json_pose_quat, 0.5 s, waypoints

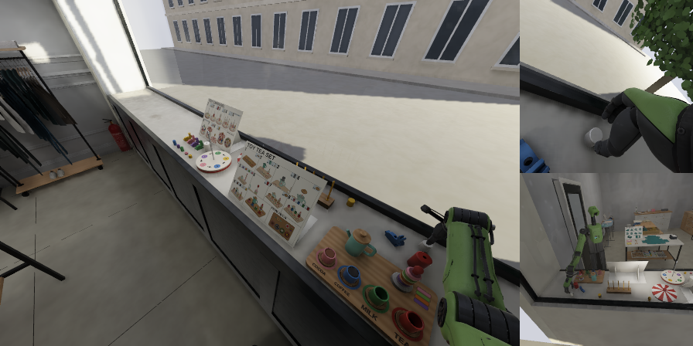R 674 -466 73, 0 0 -100, 74 -67 0, 43, tips 15 18 125, 24 76 126, 7 76 126, -10 40 66. Base. Camera 131 29 672, 73 26 -63, 34 -94 0
{"arm": {"position": [0.674, -0.466, 0.073], "rotation": [0.001, -0.915, -0.403, 0.001], "gripper": 0.043, "thumb": [0.015, 0.018, 0.125], "index": [0.024, 0.076, 0.126], "middle": [0.007, 0.076, 0.126], "ring": [-0.010, 0.040, 0.066]}, "base": [0.000, 0.000, 0.000]}

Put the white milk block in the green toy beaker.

{"arm": {"position": [0.675, -0.467, 0.036], "rotation": [-0.002, -0.908, -0.418, 0.000], "index": [0.023, 0.075, 0.125]}}
